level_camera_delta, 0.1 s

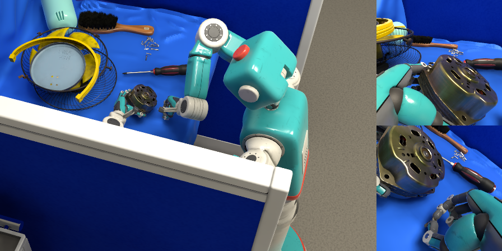R -6 1438 1074, -44 90 -4, -9 0 100, 0, tips 12 22 72, 13 35 73, 4 29 44, -7 28 39, -14 27 36. L -84 1417 1092, 69 54 49, 50 14 -86, 63, tips 10 12 79, 14 -75 79, 3 -75 81, -9 -73 79, -19 -67 69. Camera 1457, 4 81 58, 100 -4 0

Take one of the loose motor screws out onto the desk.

R504506500500500500501t500504499i500496498m500500501r500500500l500500500 L500500500500500500499t498496501i498505502m500506501r502504501l500500500
